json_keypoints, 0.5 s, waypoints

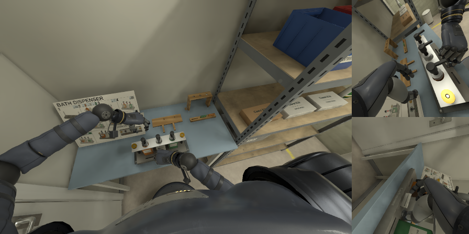R 347 8 50, 64 1 -77, -2 100 -1, 33, tips 14 14 124, 15 80 125, 6 44 68, -10 41 60, -21 40 54. L 471 96 158, 0 0 -100, -18 98 0, 34, tips 15 -22 125, 23 -71 126, 6 -71 125, -10 -40 66, -22 -39 60. Base. Camera 121 -16 729, 56 -13 -82, -23 -97 0
{"right": {"points": [270.6, 6.8, 143.2, 347.4, -18.8, 50.6, 346.2, 34.7, 50.3], "thumb": [14.4, 13.7, 124.0], "index": [15.0, 80.1, 125.1], "middle": [6.3, 44.2, 68.3], "ring": [-9.7, 41.1, 59.7], "little": [-21.5, 40.0, 54.2]}, "left": {"points": [471.7, 96.3, 277.5, 466.5, 122.2, 157.4, 475.9, 69.4, 157.6], "thumb": [14.6, -22.4, 124.5], "index": [23.3, -71.2, 125.9], "middle": [6.3, -70.8, 125.1], "ring": [-9.8, -39.9, 65.9], "little": [-21.6, -39.0, 59.7]}, "base": [0.0, 0.0, 0.000]}

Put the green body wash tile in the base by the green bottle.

{"right": {"points": [252.5, -84.4, 171.6, 329.3, -110.2, 79.1, 328.1, -56.5, 78.7], "thumb": [14.4, 14.2, 124.0], "index": [15.0, 79.9, 124.9], "middle": [6.3, 43.2, 73.3], "ring": [-9.6, 40.3, 65.0], "little": [-21.5, 39.0, 59.2]}, "left": {"points": [470.9, 95.9, 277.8, 466.5, 122.2, 157.8, 475.2, 69.2, 157.8], "thumb": [14.5, -22.5, 124.5], "index": [23.5, -72.0, 125.9], "middle": [6.3, -70.3, 125.9], "ring": [-9.8, -40.0, 65.0], "little": [-21.4, -39.1, 59.8]}, "base": [0.0, -0.1, 0.000]}
